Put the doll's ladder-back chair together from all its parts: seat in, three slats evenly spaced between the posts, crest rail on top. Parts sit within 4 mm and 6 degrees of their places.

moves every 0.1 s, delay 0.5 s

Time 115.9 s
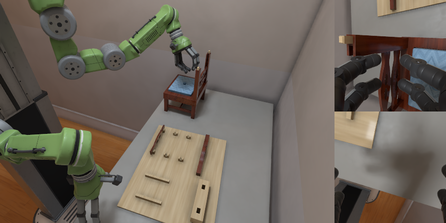C540 R448654328501600501497501400126t518426647i518574647m482574647r482426647e376609349 L525622468542582462422554531023t518519646i518481646m482481647r482519647e436604461

L473530460504500513500e485506485
L474529460504499513500e487504487
L474530460504499513500e489505488
L474530460504499513500e492504490
L474529461505499513500
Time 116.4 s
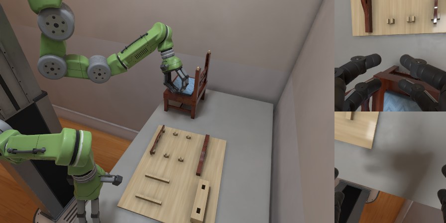C540 R449654328501600501498501400126t518426647i518574647m482574647r482426647e376609349 L511639448528590467413538532023t518519646i518481646m482481647r482519647e424611450

L475528463504499513500
L477525466504499511500
L483519474503499508500
L488513482501500506500
L494506492500500503500
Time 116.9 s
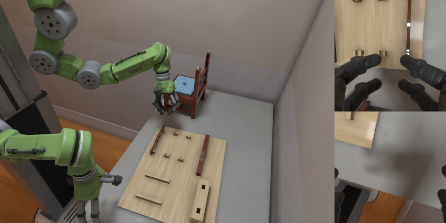C540 R449654328501600501497501400126t518426647i518574647m482574647r482426647e376608349 L497655427507597476406514532023t518519646i518481646m482481647r482519647e418613444

hold
L499499500
hold
L499500500
L499507500
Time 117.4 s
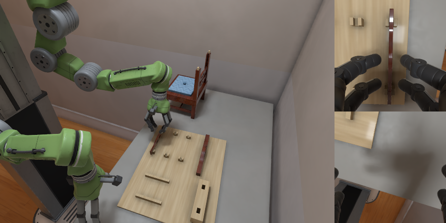C540 R449654328501600501497501400126t518426647i518574647m482574647r482426647e376608349 L490664415493598481405500531023t518519646i518481646m482481647r482519647e418613441

L500515500t500498500i500502500m500502500r500498500
L499522500i500504499m500505499r500495499
L499525500t500492497i500512496m500513495r500487495
L499523500t500499500i500502500m500502499r500497499
L499518501t500494498i500508497m500508497r500491497
L499510501t500487495i500518492m500519492r500481492
L499504500t500476487i500533480m500533480r500468480
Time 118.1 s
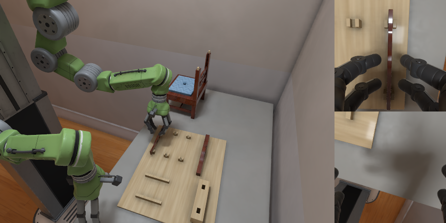C540 R449654328501600501497501400126t518426647i518574647m482574647r482426647e376608349 L490668415493598480405500531021t518518646i518481646m482482647r482518647e418615441

Lt500476486i500533477m500535476r500464475
L499501500i500532478m500534477
Lt500478487i500532479
hold
L499499500
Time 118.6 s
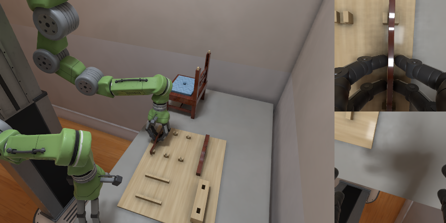C540 R449654328501600501497501400126t518426647i518574647m482574647r482426647e376608349 L490677415493598480405500531002t518510644i518492643m482491643r482509644e418618441

L499492500
L500482502
L503470508499500498500
L507463515498500496500e502491503
L512459523498501494500e504492504
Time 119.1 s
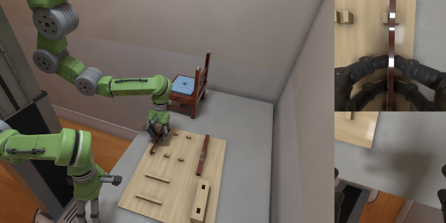C540 R449654328501600501497501400126t518426647i518574647m482574647r482426647e376608349 L490677415494598480405500531000t518509643i518492643m482492643r482508644e418619441

L516458530497501493500
L519457533497501492500
L518458534497502491500
L518458533497502491500
L518457533497501491500e514489509
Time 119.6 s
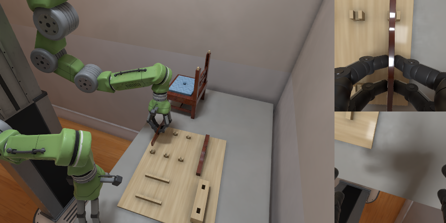C540 R448654328501600501497501400126t518426647i518574647m482574647r482426647e376608349 L493663421499598478405506531000t518509643i518492643m482492643r482508644e418615442

L518457533497501492500e518489511
L518457533497501492500e520489513
L519458533497501492500e520487514
L519460533497501491500
L520459533497501491500
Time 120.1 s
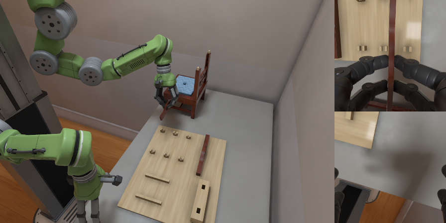C540 R449654328501600501497501400126t518426647i518574647m482574647r482426647e376609349 L503641438513595472408523533000t518509643i518492643m482492643r482508644e423608447

L520460533497501492500
L522460533498501492500
L524462534498501492500
L528465534498501493500
L531470533499501495500
